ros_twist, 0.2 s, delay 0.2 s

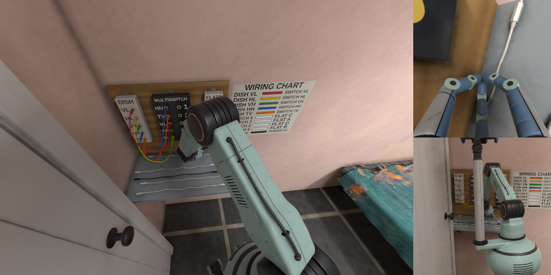R 600 -33 865, 52 -47 -72, -54 47 -70, 3, tips 0 -10 147, 8 5 146, -9 5 146. Base. Head -25 43. Camera 46 175 1544, 66 -31 -69, -42 -91 0

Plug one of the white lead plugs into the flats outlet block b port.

twist: {linear: {x: -0.029, y: 0.007, z: -0.019}, angular: {x: 0.00, y: 0.00, z: 0.00}}
gripper: {position: 0.004}
thumb: {thumb_x: 0.000, thumb_y: 0.000, thumb_z: 0.000}
index: {index_x: 0.000, index_y: 0.000, index_z: 0.000}
middle: {middle_x: 0.000, middle_y: 0.000, middle_z: 0.000}
cmd_vel: {linear: {x: 0.000, y: 0.000}, angular: {z: 0.00}}
head: {pan: 0.00, tilt: 0.00}
